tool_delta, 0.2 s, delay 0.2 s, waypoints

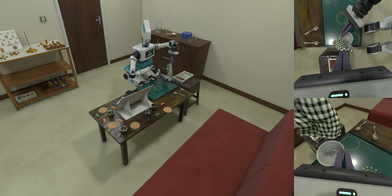R 278 1164 2032, 75 66 -4, -19 16 -97, 7. L 351 957 2115, -9 99 -12, -78 0 62, 2. Base. Camera 1245, 1 59 81, 100 -2 0

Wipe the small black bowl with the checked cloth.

R500500500500500500493 L559529544500502500498 B500500500
